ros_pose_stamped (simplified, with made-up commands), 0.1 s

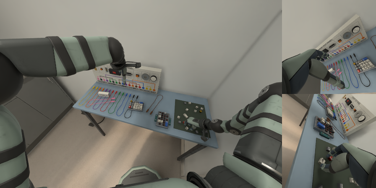R 373 -380 32, 1 0 -100, 87 49 1, 14, tips 12 21 105, 12 58 105, 6 36 62, -8 34 55. L 571 26 361, 0 0 -100, -100 0 0, 81, tips 13 10 103, 18 -89 104, 3 -89 105, -11 -90 102. Base. Camera 133 -12 684, 67 -9 -73, -13 -99 0
right_pose: {position: {x: 0.3730, y: -0.3800, z: 0.0320}, orientation: {x: 0.504, y: 0.864, z: 0.003, w: 0.002}}
right_gripper: {position: 0.0141}
right_thumb: {thumb_x: 0.0125, thumb_y: 0.0206, thumb_z: 0.1050}
right_index: {index_x: 0.0124, index_y: 0.0581, index_z: 0.1054}
right_middle: {middle_x: 0.0057, middle_y: 0.0363, middle_z: 0.0621}
right_ring: {ring_x: -0.0085, ring_y: 0.0338, ring_z: 0.0550}
left_pose: {position: {x: 0.5710, y: 0.0259, z: 0.3605}, orientation: {x: -0.707, y: 0.707, z: 0.001, w: 0.000}}
left_gripper: {position: 0.0806}
left_thumb: {thumb_x: 0.0126, thumb_y: 0.0103, thumb_z: 0.1033}
left_index: {index_x: 0.0178, index_y: -0.0890, index_z: 0.1043}
left_middle: {middle_x: 0.0034, middle_y: -0.0895, middle_z: 0.1053}
left_ring: {ring_x: -0.0106, ring_y: -0.0901, ring_z: 0.1021}
base: {forward: 0.0000, left: 0.0000, turn_left: 0.000}

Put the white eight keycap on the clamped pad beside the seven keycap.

right_pose: {position: {x: 0.3732, y: -0.3799, z: 0.0209}, orientation: {x: 0.506, y: 0.863, z: 0.003, w: 0.001}}
right_gripper: {position: 0.0142}
right_thumb: {thumb_x: 0.0124, thumb_y: 0.0208, thumb_z: 0.1050}
right_index: {index_x: 0.0123, index_y: 0.0578, index_z: 0.1054}
right_middle: {middle_x: 0.0057, middle_y: 0.0361, middle_z: 0.0618}
right_ring: {ring_x: -0.0085, ring_y: 0.0338, ring_z: 0.0551}
left_pose: {position: {x: 0.5709, y: 0.0258, z: 0.3604}, orientation: {x: -0.707, y: 0.707, z: 0.001, w: 0.000}}
